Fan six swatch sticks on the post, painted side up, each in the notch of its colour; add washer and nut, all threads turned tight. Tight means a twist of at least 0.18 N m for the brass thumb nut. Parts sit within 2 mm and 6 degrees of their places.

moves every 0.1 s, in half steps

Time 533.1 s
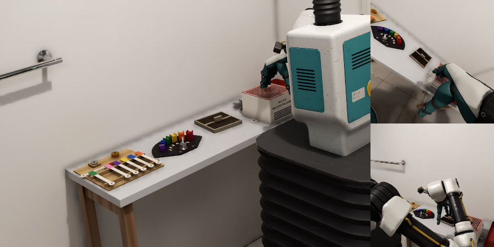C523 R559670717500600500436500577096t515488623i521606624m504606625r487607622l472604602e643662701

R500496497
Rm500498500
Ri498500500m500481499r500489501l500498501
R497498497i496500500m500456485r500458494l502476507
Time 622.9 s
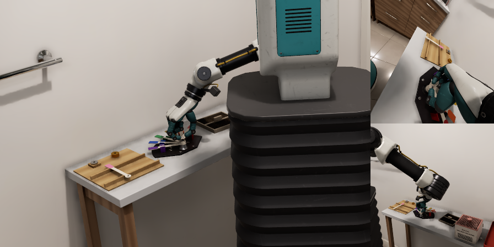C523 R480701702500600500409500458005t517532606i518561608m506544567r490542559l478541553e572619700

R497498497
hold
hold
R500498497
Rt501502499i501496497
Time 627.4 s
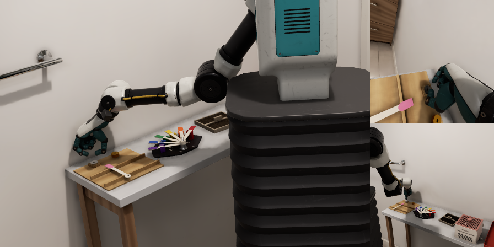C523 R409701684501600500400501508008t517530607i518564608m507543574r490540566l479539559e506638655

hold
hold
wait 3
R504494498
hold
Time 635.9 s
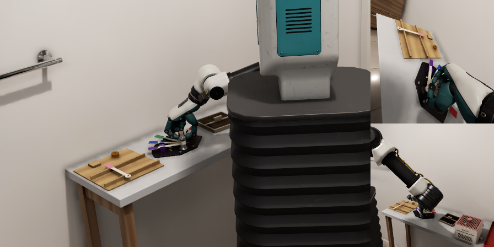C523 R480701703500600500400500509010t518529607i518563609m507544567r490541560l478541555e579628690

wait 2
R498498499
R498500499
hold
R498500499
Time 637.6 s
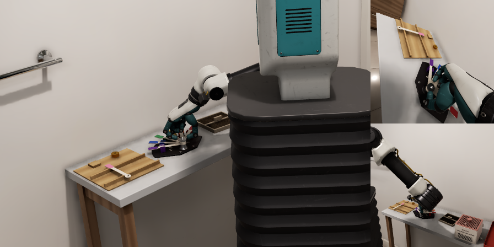C523 R480702703500600500400500509016t518524607i517569608m507543571r490541562l478540556e579628689

R500494497m500500503r500499503
R500488497l501499502
R498474499l501499502
R498460499r500500501
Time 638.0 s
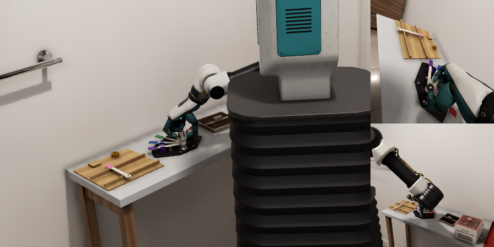C523 R480700703500600500400500509016t517525606i517568608m507543574r490540565l479540559e579627691

R498452499
R500456497
R500468497
hold
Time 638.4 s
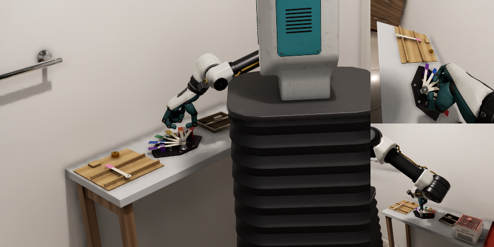C523 R480692703500600500400500509016t517525606i517569608m507543574r490540566l479539559e580618698

R497494497
hold
hold
hold
Rt501498504i500504506m499500505
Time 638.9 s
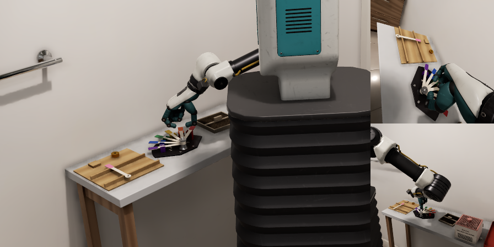C523 R480692703500600500400500509016t517525606i517569608m506543574r490540566l479539559e580618699

Rt501489514i500515515m499505523
Rt500476517i503528516m498528543
Rt498471512i504527509m498552543
Rt499475503i506519501m499553525
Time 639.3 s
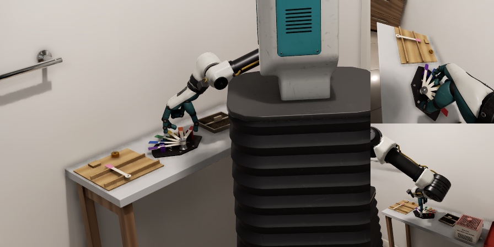C523 R480692703500600500400500509078t517497624i520600625m503581624r490540566l479539559e580618699

Rt498486499m503536506
Ri503504500m503516500
Rm502506500
hold
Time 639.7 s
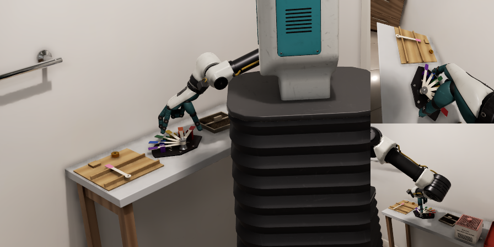C523 R480692703500600500400500509096t515488623i524605625m506606625r490540566l479539559e580618699

Rt500510501i500495501m500494500
R494496498500498500500t500516502i500488501m500488500
R486496498500496500500t500514501i500490500m500489500
R471496497500494500500t500511500i500493499m500488500
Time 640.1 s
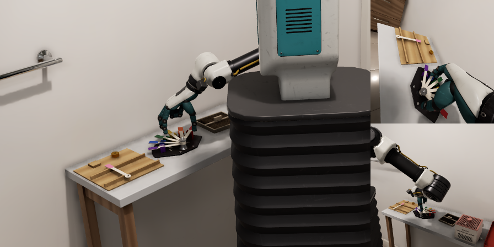C523 R478691703500600500400500507075t515503625i524592626m506594625r490540566l479539559e579618699

R455498494500490500500t500510500i500493499m500488500
R437498491500486500500t500512500i500490500m500488500
R420496490500482500500t500511500i500489500m500488500
R405496488500480500500t500509500i500489500m500488500
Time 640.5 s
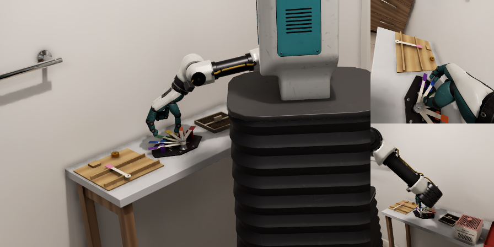C523 R465691701500600500400500497048t515517625i524581626m506579626r490540566l479539559e570629693

R395496488500476500500t500502500i500490500m500495500
R391498487503476500500t500502500i500495500m500496500
R390496488502474501500t500501499
R391498487502474501500t500506499i500498499m500495499r500501498l500500498
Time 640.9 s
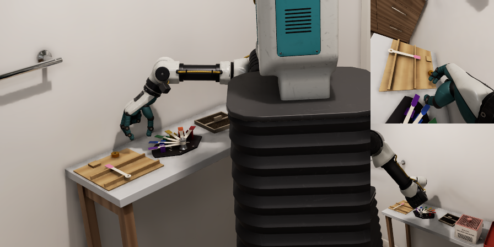C523 R444692699500600500402500481038t515520624i524574626m506573625r490540566l479539559e546640682

R397500489502476501500t500502500m500499500r500501500l500499500
R408508488500480500500t500505499i500496499m500498499r500501498l500500499
R427514491500484500500t500499500i500500501m500501500r500500501l500500501
R454520493502490501500i500501501
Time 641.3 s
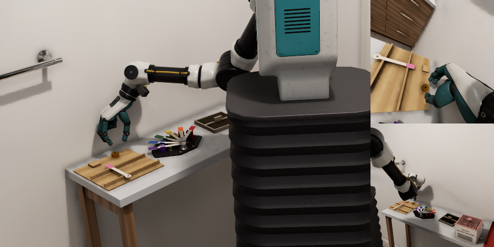C523 R427694697500600499405500468033t515523624i524571625m506571625r491541565l479539559e523639675

R475520495502494501500
R491516498
R498508499
hold
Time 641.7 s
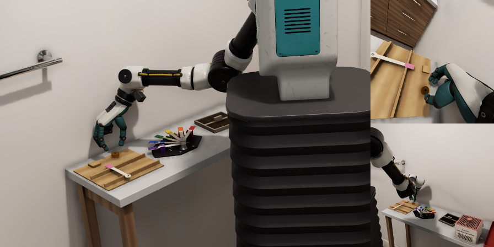C523 R425698697500600500406500466035t515522624i524572626m506572625r491540566l479539559e517637673

hold
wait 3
R504494498
R505494497
hold
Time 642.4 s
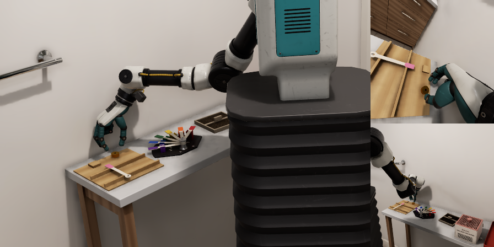C523 R425698697500600500406500466035t515522624i524572626m506572625r491540566l479539559e518637673

hold
hold
R501502498
R501510498
R501526498
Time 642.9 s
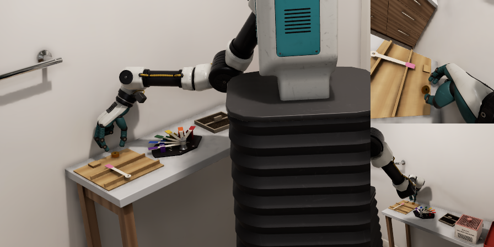C523 R425699697500600500406500466035t515522624i524572626m506572625r491540566l479539559e517637672

R503536500
R503530500
R501514498
hold
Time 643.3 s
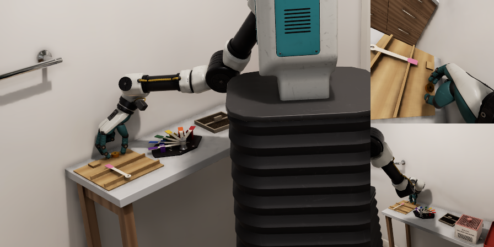C523 R425705697500600500406500466035t515522624i524572626m506572625r491540566l479539559e515637671

hold
hold
Rt500504500i500494499m500496500
R501498498
Rt500504500i500495500m500496500
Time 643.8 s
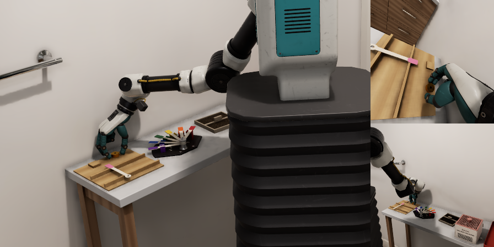C523 R425705697500600500406500466029t515524624i524568625m506569625r491540566l479539559e515637671

Rt500503500i500497500m500496500
Rt500503500i500496500m500496500
Rt500504500i500496500m500496500
Rt500504500i500496500m500496500
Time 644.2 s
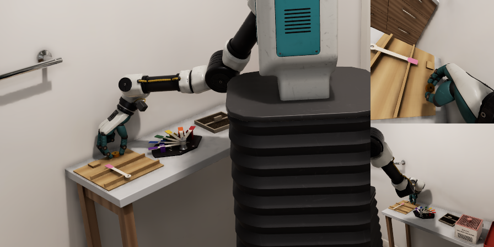C523 R425705697500600500406500466022t515527624i524564625m506564625r491540566l479539559e515637671

Rt500501500i500501500m500495500
Ri500499500m500499500
Rt500507498i499497499m500499499r499500499
Rt501512497i499494499m500497498r499500497l501500497
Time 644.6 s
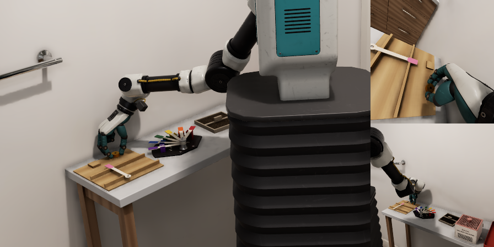C523 R425705697500600500406500466019t515528624i524563625m506563625r490540565l479539559e515637671

Rt501509498i499496499r500500497
Rt501509498i499495499r500500497
Rm500496498r500500497l501500498
Rl500500498
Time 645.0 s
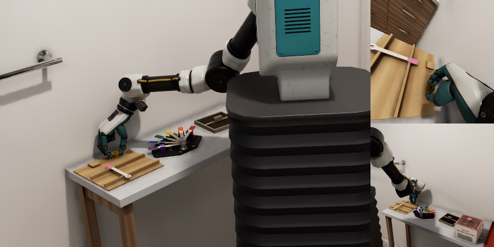C523 R425705697500600500406500466018t515529624i523562626m506562625r490540561l479539556e515637671

Rt501510497r500500497l500500498
Rl500500498
R503494497i500495498r500501497l500501498
R503488497t501510498i499494498m500495499l500501498
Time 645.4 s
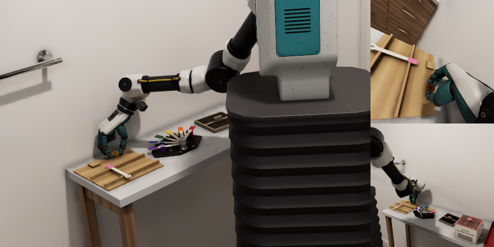C523 R425705697500600500406500466018t515529624i524562625m506563625r490541558l479540553e515637671

R501480498502498501500i499494498r500501498l500501498
R503466500t501511497r500501498
R510454501500492500500m499495498l500501499
R531446500500476500500t501512497r499501499
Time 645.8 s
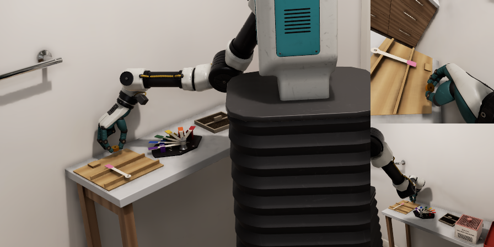C523 R426699697500600500407500463018t515529624i524562625m506562625r490542556l478541551e518637673

R553448503500458500500
R577464505500440500500t501512497i499493498r500501500
R590480508500428500500m500494498
R599492507498422499500
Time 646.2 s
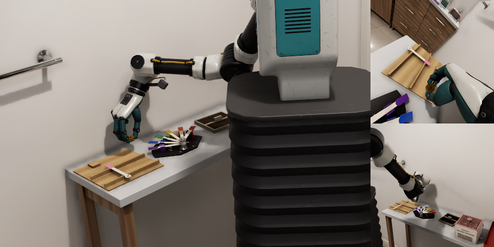C523 R441693699499600501430500429017t515530624i524562625m506562625r490543556l478541551e526635682

R597494506498420499500
R597496506498420499500
R597496506500420500500
R599496507500420500500
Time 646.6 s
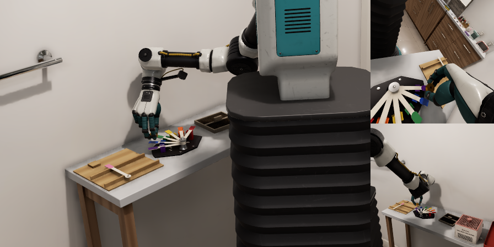C523 R460693700499600501476500403017t515530624i524562625m506562625r490543556l478541551e531632689

R599498507498420499500
R586498507498430499500
R570498504498442499500
R553498503501458498500
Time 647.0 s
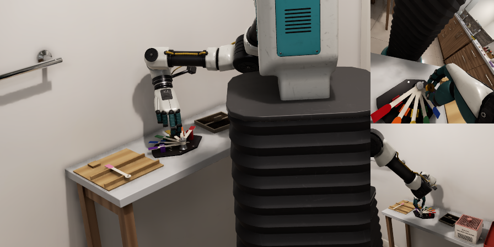C523 R476693702499600500521500402017t515530624i524562625m506562625r490543556l478541551e536631691

R537500500501470498500
R523500501501482498500
R511500499498490499500
R506500500
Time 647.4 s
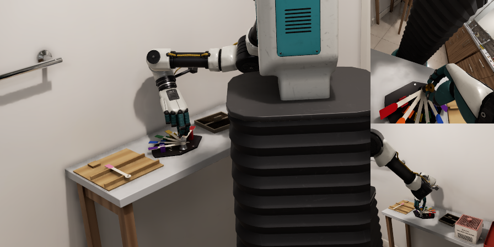C523 R480694703500600500532500405017t515530624i524562625m506562625r490543556l478541551e538632691

R503498497500498500500
hold
hold
hold
R500502500
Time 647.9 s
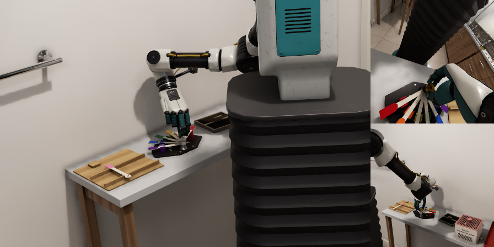C523 R480694702500600500533500406017t515530624i524562625m506562625r490543556l478541551e538632691

R500506500
R501510498
R501508498
R501504498
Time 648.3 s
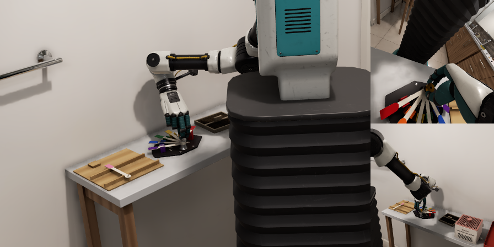C523 R480696703500600500533500406017t515530624i524562625m506562625r490543556l478541551e537633690

R501502498
Rt500512497m501494497
hold
hold
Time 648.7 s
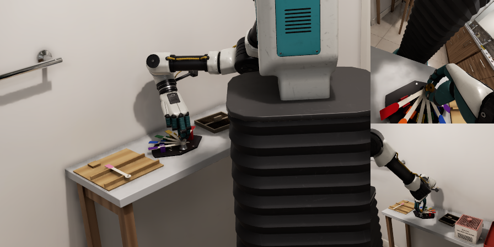C523 R480696703500600500533500406018t515529624i524562625m506562625r490543556l478541551e537633690

R501498498500544500500
R501498498500586500500
R501496498500610500500
R501496498500612500500
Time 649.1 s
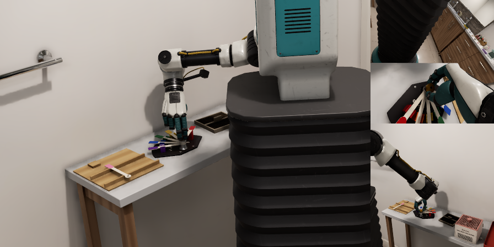C523 R480697703500600501488501401017t514530624i524562625m507562625r490543556l478541551e549628697

R500496500499610502500
R500498500500606503500
R498498499502594501500
R498498499500582500500t503511497m499493497
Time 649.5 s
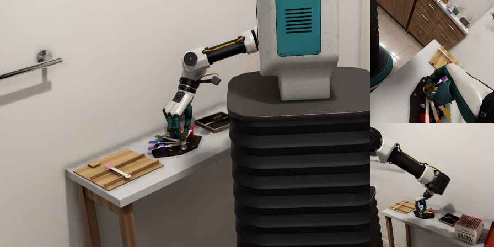C523 R480697703501600501427501432017t513530624i524562625m507563625r490543556l478541551e567616705

R500498500499572502500
R500498500500568503500
R500498497502566501500
R500496497502568501500
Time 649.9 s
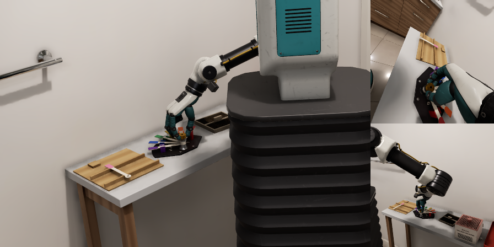C523 R480697703500600500404500473017t515530624i524563625m506563625r490543556l478541551e575616702

R500496497500570500500
R498498499500576500500
R498498499500584500500
R498498499502594501500
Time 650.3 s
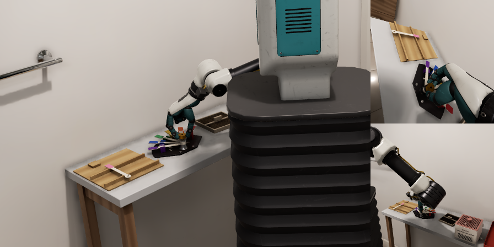C523 R480697703500600499403500523017t515530624i524562625m506562625r490543556l478541551e581627690

R498498499501604498500
R498498499501612498500
R500498500501616498500
R500498500501616498500
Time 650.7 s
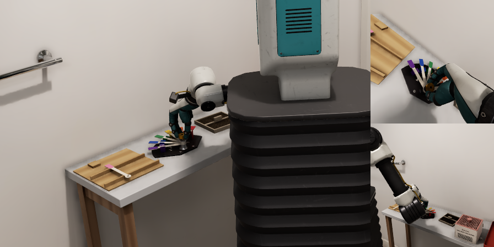C523 R480697703500600500444500583017t515530624i524562625m506562625r490543556l478541551e574644669

R500498500501616498500
R501498498501616498500
R501498498501614498500
R501496498501596498500
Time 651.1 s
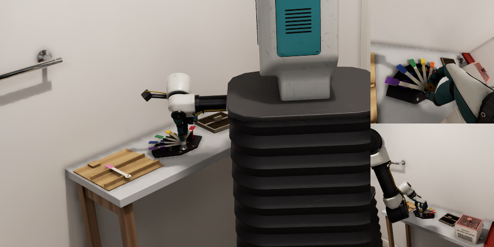C523 R480697703499600500519500598017t515530624i524562625m506562624r490543556l478541551e554651656

R501496498501558498500
R501496498500522500500
hold
hold
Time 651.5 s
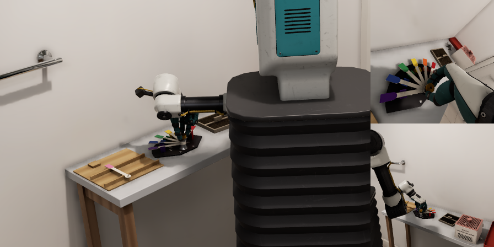C523 R480697703500600500544500590017t515529624i524562625m506562624r490543556l478541551e546651655

Rt502511497m500496499
Rt501504499i499497499m500498499
Rt500499500i500501500m500501500
Rt500497500i500503500m500503500
Rt500496500i500505500m500505500
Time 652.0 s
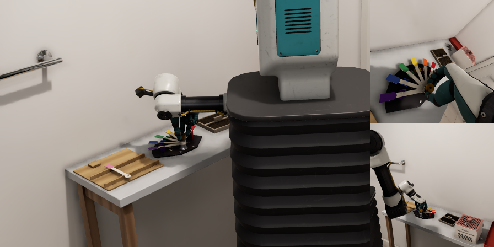C523 R480697703500600500544500590022t515527624i524564625m506564625r490543556l478541551e546651655

Rt500495500i500507500m500506500r500499502l500500502
Rt500497500i500505500r500498506l500499503
Rt500499500l501497504
R498498499500498500500m500501501l501498505
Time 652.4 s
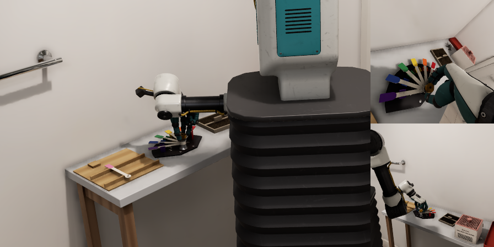C523 R480696703500600500543500590031t515523624i524570625m506569625r490541562l478539555e546651656

R498498499500466500500r500500502l500500503
R498498499500426500500r500500502l500501503
R501498498500398500500r500500502l500500502
R501496498500392500500r500500502
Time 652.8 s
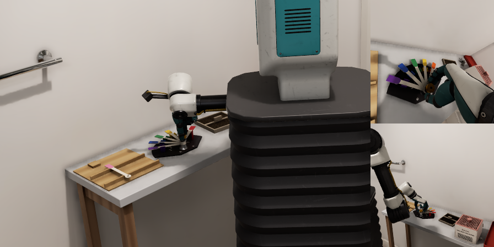C523 R480697703500600500495500600031t515524624i524570625m506570626r490541564l478539559e557651657

R501496498500390500500r500500502
R500496497502390501500l501500501
R500498497502390501500
R498498496500388500500
